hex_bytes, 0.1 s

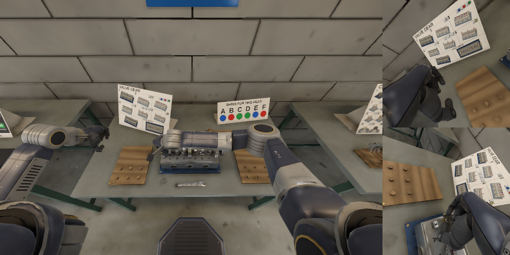R -153 595 347, 0 100 0, -72 0 69, 10, tips 18 29 106, 17 65 108, 7 43 74, -10 40 66, -21 39 60. L -400 500 336, 0 100 0, 1 0 -100, 20, tips 17 -22 106, 17 -72 108, 6 -43 74, -10 -40 66, -22 -39 60. Base. Head 0 49. Camera 742, 0 75 66, 100 0 0

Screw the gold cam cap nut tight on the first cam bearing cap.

800800800800800800E67800800800800800800800800800800800800800800800800800800800800800C86800800800800800800800800800800800800800800800800800800800800
